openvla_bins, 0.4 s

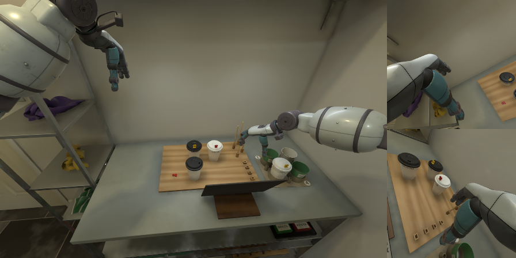R 324 102 835, 2 81 59, -69 -42 59, 109, tips 22 -7 153, 34 123 154, 9 123 155. L -277 -186 576, 0 81 58, 12 58 -81, 119, tips 22 14 152, 30 -130 154, 6 -130 154. Base. Camera 747, 0 -81 -58

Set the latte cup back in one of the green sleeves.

60 113 151 127 127 129 236 128 128 128 128 128 128 128 128 128 128 128 128 128 128 128 255 128 128 128 128 128 128 128 128 128 128 128 128
